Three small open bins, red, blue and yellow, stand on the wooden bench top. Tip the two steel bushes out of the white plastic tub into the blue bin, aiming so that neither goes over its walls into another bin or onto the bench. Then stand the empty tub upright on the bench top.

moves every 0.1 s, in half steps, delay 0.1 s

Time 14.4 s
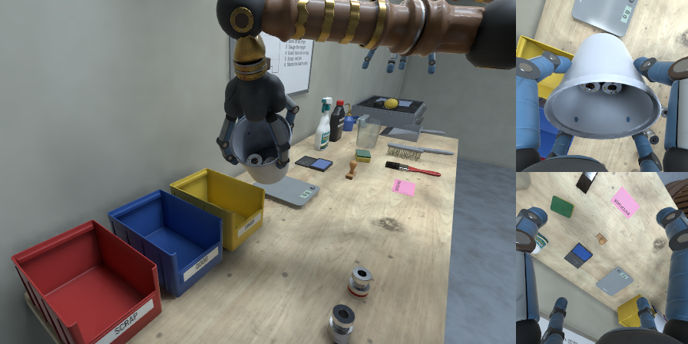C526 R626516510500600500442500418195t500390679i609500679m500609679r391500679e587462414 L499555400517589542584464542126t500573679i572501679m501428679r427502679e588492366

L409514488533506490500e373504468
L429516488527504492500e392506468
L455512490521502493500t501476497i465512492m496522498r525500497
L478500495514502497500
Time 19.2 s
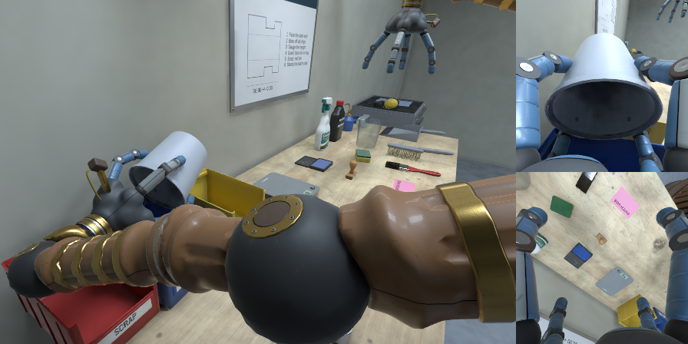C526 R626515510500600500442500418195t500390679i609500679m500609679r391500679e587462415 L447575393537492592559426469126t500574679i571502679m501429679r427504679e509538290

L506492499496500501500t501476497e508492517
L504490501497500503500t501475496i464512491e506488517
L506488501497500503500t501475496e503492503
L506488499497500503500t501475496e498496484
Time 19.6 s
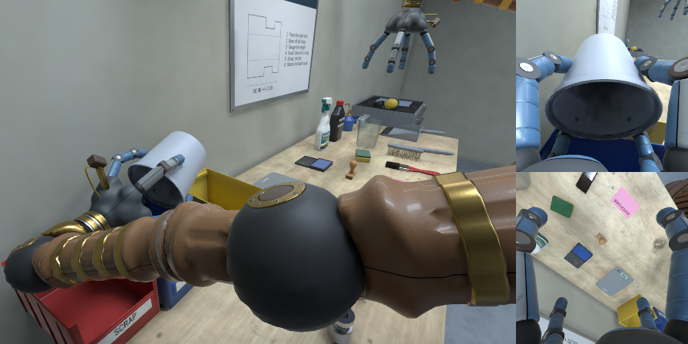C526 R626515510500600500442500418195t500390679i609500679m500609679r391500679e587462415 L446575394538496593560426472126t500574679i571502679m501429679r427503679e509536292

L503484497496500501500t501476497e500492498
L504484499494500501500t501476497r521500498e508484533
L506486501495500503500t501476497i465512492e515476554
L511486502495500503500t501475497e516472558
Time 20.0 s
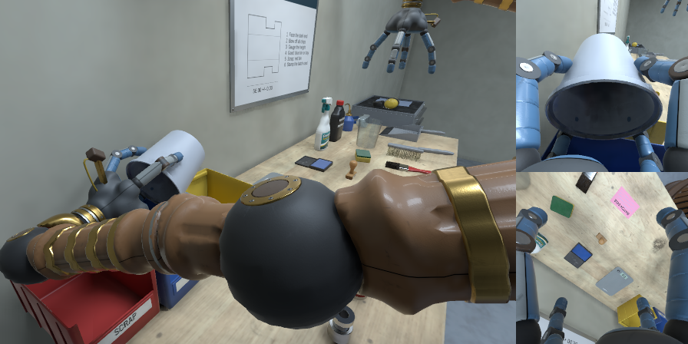C526 R626515509500600500442500418195t500390679i609500679m500609679r391500679e587462414 L445573395537499593561425475126t500574679i571502679m501428679r427503679e510534294

L515484503492500502500t501475497i464512491e515464573
L520478508490502502500t501476497
L518476506491502504500t501476497
L515476501491502504500t501476497r521501498
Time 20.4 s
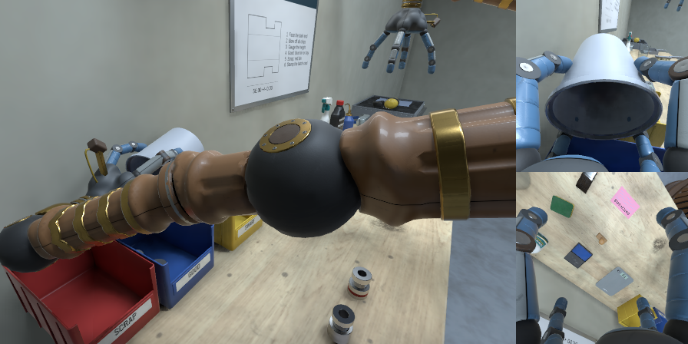C526 R626515510500600500442500418195t500390679i609500679m500609679r391500679e587462415 L446571396537504593563425478126t500574679i571502679m501428679r427503679e515525311

L516474498491500504500t501476497e513464540
L520474497491500504500t501476497e513462540
L523472501491502504500t501476497m499517498e516466533
L524474498491502504500t501476497e517470531
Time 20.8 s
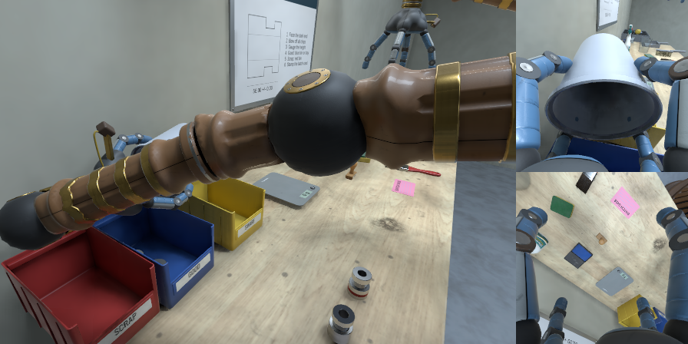C526 R626515510500600500442500418195t500390679i609500679m500609679r391500679e587462414 L449566397537512592565426484126t500574679i571502679m501428679r427504679e520515324

L524476498492502502500t501476497e519472526
L526478498492502502500t501476497e518476525
L526478498493502504500t501476497e520474524
L526480496495502503500t501476497e515480519
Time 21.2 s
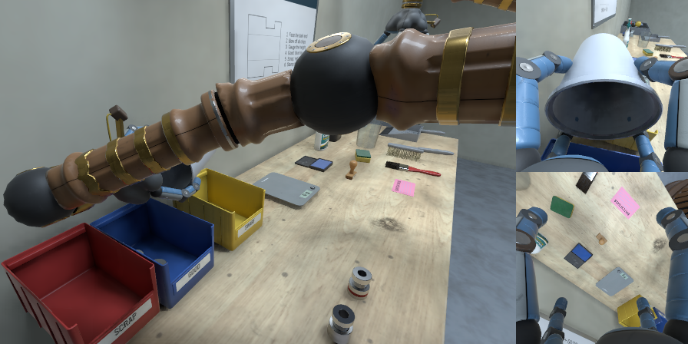C526 R626515510500600500442500418195t500390679i609500679m500609679r391500679e587462415 L454562397536519591567426489126t500574679i571502679m501429679r427504679e527508333

L523484495496502501500t501476497e513484513
L521486495496500501500t501476497
L518486496496500501500t501476497
L516490496t501476497
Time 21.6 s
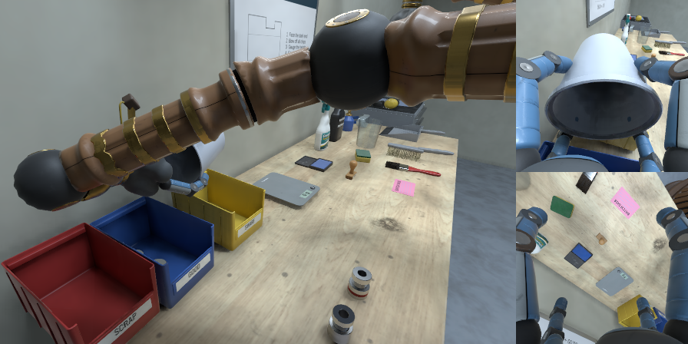C526 R626515510500600500442500418195t500390679i609500679m500609679r391500679e587462415 L459559396536522591568427491126t500574679i571502679m501429679r427504679e532503338

L509492496498502500500t501476497
L505496497t501476497
Lt501476497
Lt501476497
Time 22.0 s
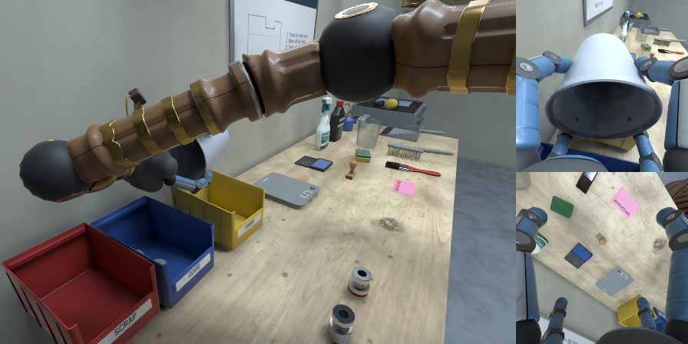C526 R626515510500600500442500418195t500390679i609500679m500609679r391500679e587462415 L461558396536524590568427492126t500574679i571502679m501429679r427504679e533503339

Lt501476497
Lt501476497m500516499
Lt501476497
Lt501476497
L503498495t501476497i465512492m500516498
Lt501476497r521501498
Lt501476497
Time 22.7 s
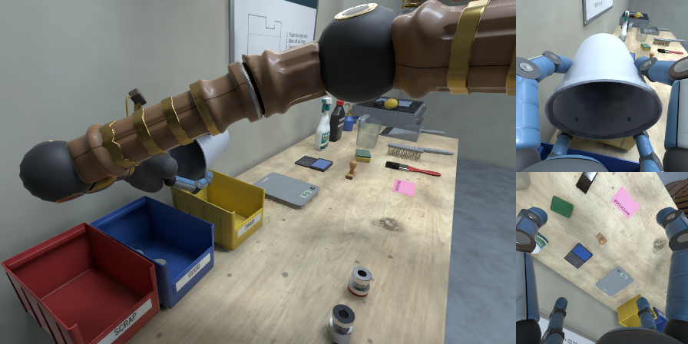C526 R626515510500600500442500418195t500390679i609500679m500609679r391500679e587462415 L461559396536524590568427492126t500574679i571502679m501428679r427504679e533503339

Lt501476497
Lt501476497
L501496498t501476497
L510494498494502501500t501476497
L524490498489502505500t501476497
L546482504481502508500t501476497e542472538
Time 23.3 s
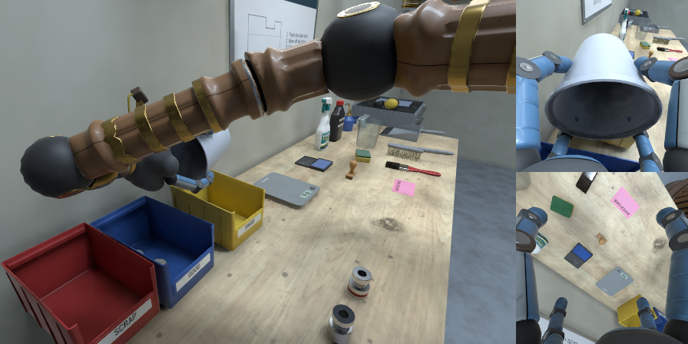C526 R626515510500600500442500418195t500390679i609500679m500609679r391500679e587462415 L463558396537528589569428495126t500574679i571502679m501429679r427504679e536501342

L565478507476504510500t501476497e563456549
L580480508470506511500t501476497e576462554
L588484508466508512500t501476497r521502498e591476557
L592486507466508514500t501476497e601488554
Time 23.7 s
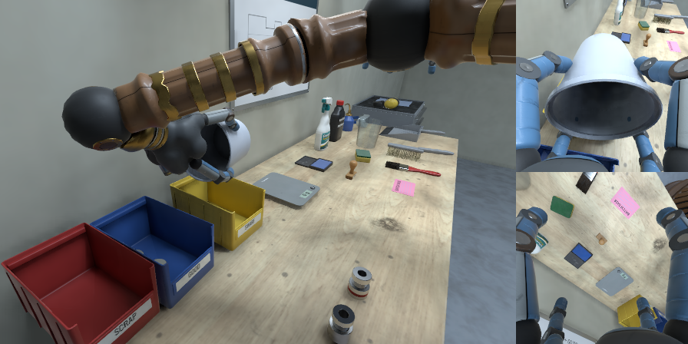C526 R626515510500600500442500418195t500390679i609500679m500609679r391500679e587462415 L479555398535550579575434507126t500574679i571502679m501429679r427504679e554492355

Re500502502 L596492506466508514500t501476497e606496547
L598498506466510514500t501476497e608506540
L598500506466510514500t501476497e613510535
L596504506466508514500t501476497e611512527
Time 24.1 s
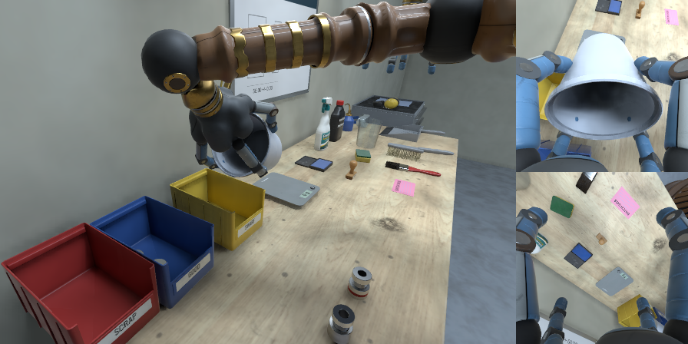C526 R626515510500600500442500418195t500390679i609500679m500609679r391500679e587461414 L500555399532571562583447518126t500574679i571502679m501429679r427504679e581492365

L596510506466508514500t501476497e609518520
L594514505467508516500t501476497
L592516505467508516500t501476497e610544505
L587520504467508516500t501476497e602564497
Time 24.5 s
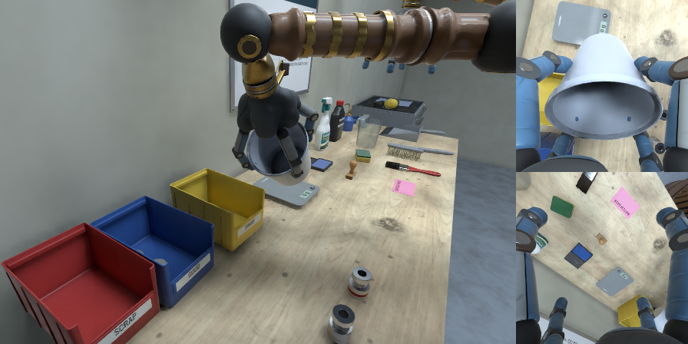C526 R626515510500600500442500418195t500390679i609500679m500609679r391500679e587462414 L520558400525588541589463525126t500574679i571502679m501429679r427504679e607497368

L583524505467508516500t501476497e592576489
L579528504467508518500t501476497e585564484
L573530504467506518500t501476497e580548481
L567532505469506517500t501476497e574530481
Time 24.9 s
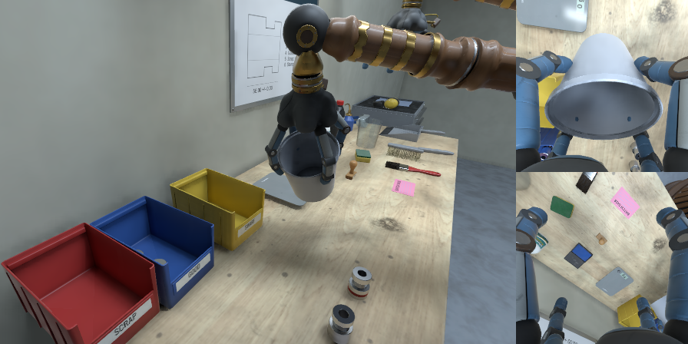C526 R626515510500600500442500418195t500390679i609500679m500609679r391500679e587461414 L536565400513598517595483528126t500574679i571502679m501429679r427504679e628511364

L563536504469506517500t501476497e567520480
L556542503470504519500t501476497e561520480
L550548503470504519500t501476497e551524480
L546558502470506519500t501476497e538544477
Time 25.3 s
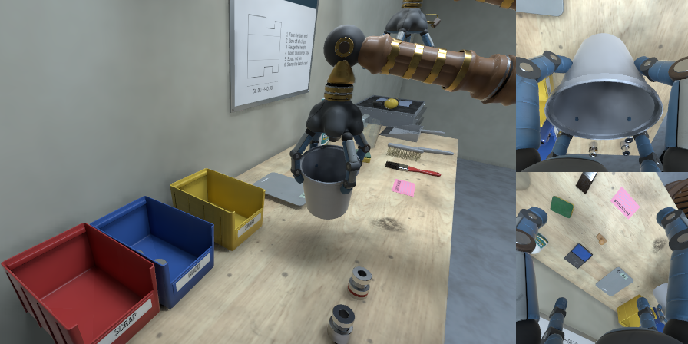C526 R626516510500600500442500418195t500390679i609500679m500609679r391500679e587462414 L548575401499600493597503526126t500574679i571502679m501429679r427504679e642516359

L541568501472506519500t501476497e525558476
L533574499477504516500t501476497e515560476
L524574498484502512500t501476497e504554481
L514562497493502506500t501476497e497538488
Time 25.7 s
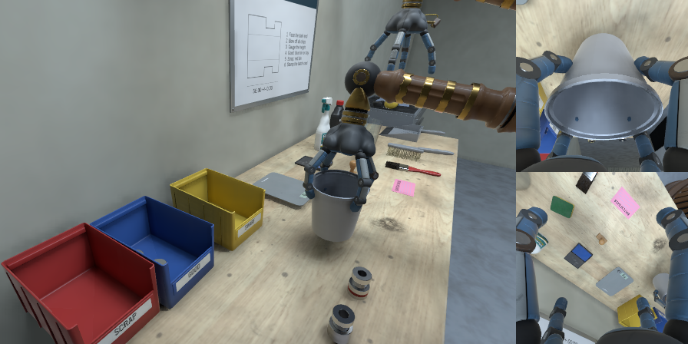C526 R626515510500600500442500418195t500390679i609500679m500609679r391500679e587461414 L555590401486596475596519521126t500574679i571502679m501429679r427504679e647529353

L507546496t501476497e494524493
L503530495t501476497e491514498
L501516498t501476497
L499506496500500500500t501476497
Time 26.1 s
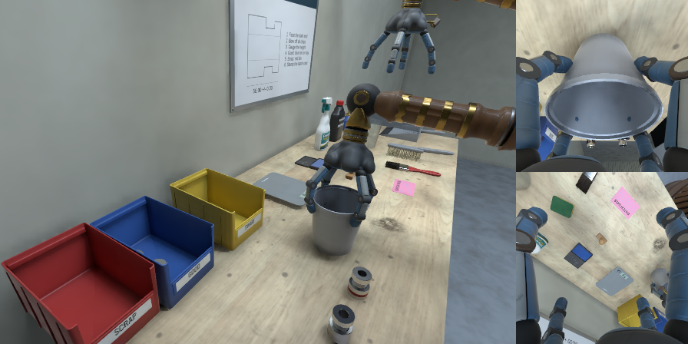C526 R626515510500600500442500418195t500390679i609500679m500609679r391500679e587461414 L556598401485596475596520520126t500574679i571502679m501429679r427504679e648533352

Lt501476497i464511491
Lt501476497
Lt501476497i465512492
Lt501481498i471506495m501512499r517501499
Lt501493500i489504499m500505500r506500500
Lt500501500i501500500m500499500r499500500
Lt500501500r499500500
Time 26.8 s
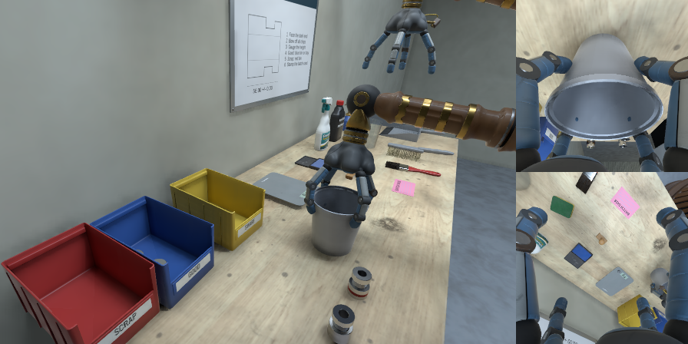C526 R626515510500600500442500418195t500390679i609500679m500609679r391500679e587462414 L556598401485596475596520520130t500576679i573501679m501427679r425504679e647533352

Lt500501500i501501500m500499500r499500500
Lt500502500i501501500m500499500r499500500
Lt500504500i505501500m500494500r496499500
Lt500510500i512500500m500487500r489497500
Lt500514500i518499500m499484500r484496500
L501498498t500514500i518499500m499483500r483497500
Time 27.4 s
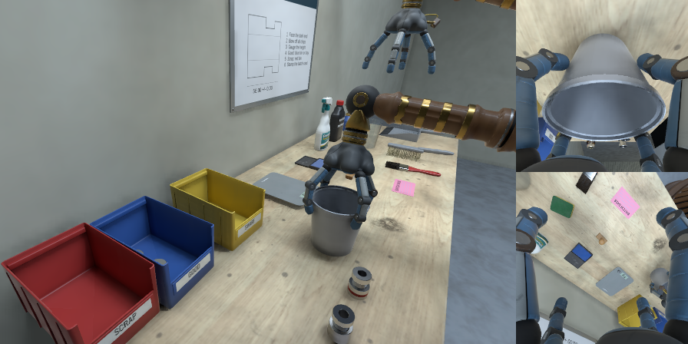C526 R626515510500600500442500418195t500390679i609500679m500609679r391500679e587461414 L556599400485596474596520520147t500584679i582502679m501418679r417502679e647533352

Lt500510500
Li505499500r495499500
hold
hold
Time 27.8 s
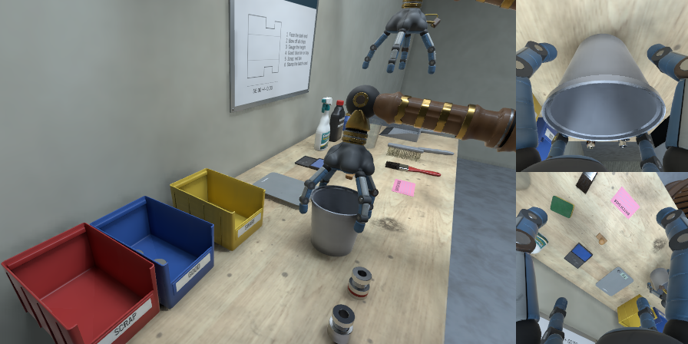C526 R626515510500600500442500418195t500390679i609500679m500609679r391500679e587461414 L556599401485596474596520520173t500597679i597500679m500404679r403500679e647533352

hold
L501486496
L501470496
L501446498
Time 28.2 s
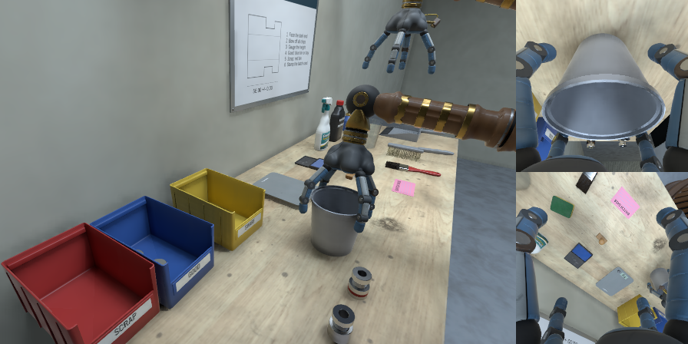C526 R626515510500600500442500418195t500390679i609500679m500609679r391500679e587461414 L556597400485596474596520520173t500597679i597500679m500404679r403500679e648532352

L501422498e499462515
L501406498e498450519
L499398496e492448520
L499402496
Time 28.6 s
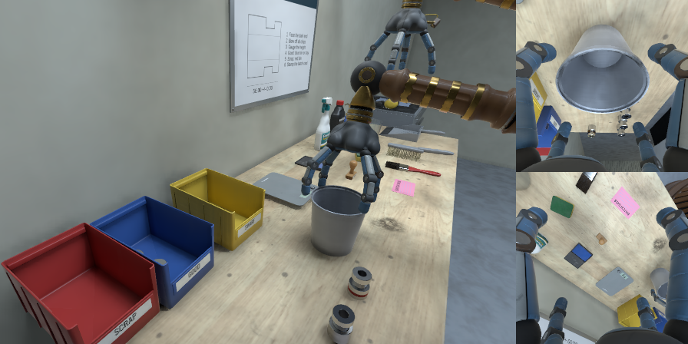C526 R626515510500600500442500418195t500390679i609500679m500609679r391500679e587462414 L556579401485596475596520520173t500597679i597500679m500404679r403500679e649522355

L500412498e485470514
L500434498
L499458496
L501480496
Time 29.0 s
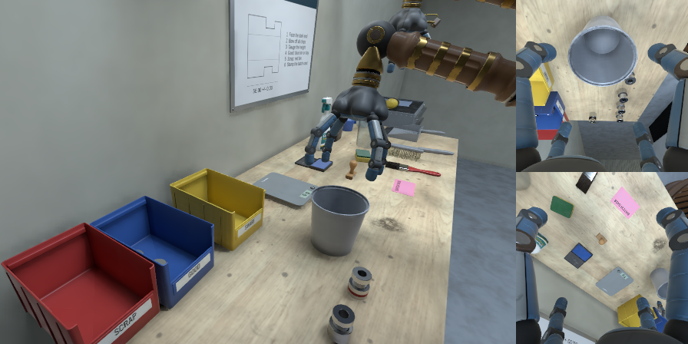C526 R626515510500600500442500418195t500390679i609500679m500609679r391500679e587461414 L556563401485596475596520520173t500597679i597500679m500404679r403500679e648517357

hold
hold
hold
hold
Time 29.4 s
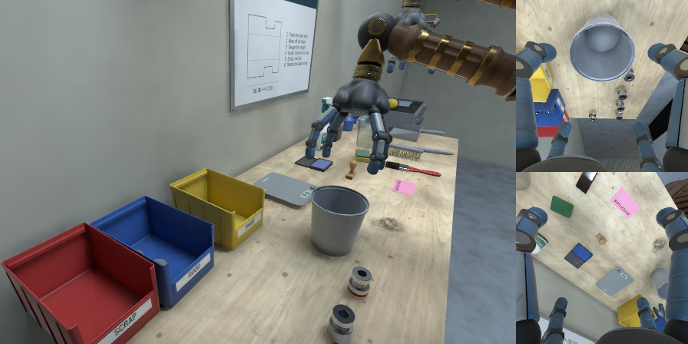C526 R626515510500600500442500418195t500390679i609500679m500609679r391500679e587461414 L556561401485596474596520520173t500597679i597500679m500404679r403500679e648516357

hold
hold
hold
hold
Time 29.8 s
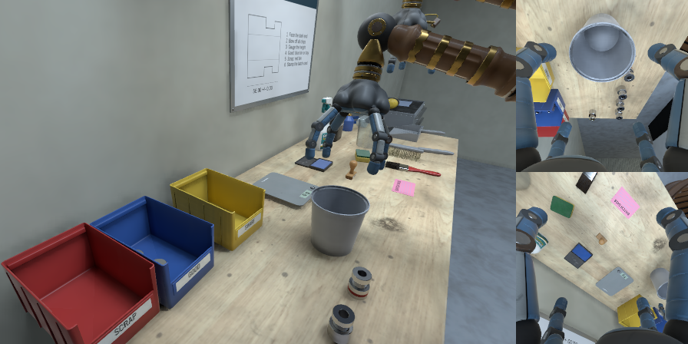C526 R626515510500600500442500418195t500390679i609500679m500609679r391500679e587461414 L556561401485596474596520520173t500597679i597500679m500404679r403500679e648517357

hold
hold
hold
hold
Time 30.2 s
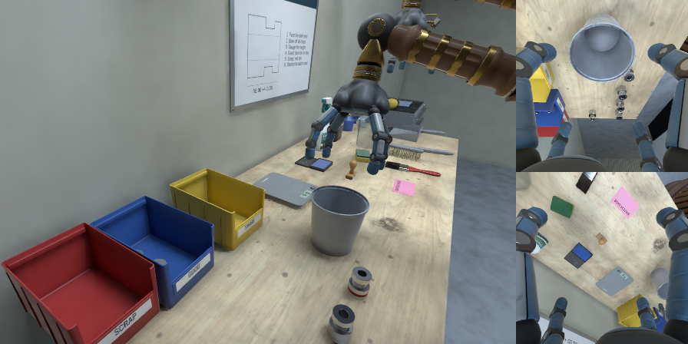C526 R626515510500600500442500418195t500390679i609500679m500609679r391500679e587461414 L556561401485596474596520520173t500597679i597500679m500404679r403500679e648517357

done
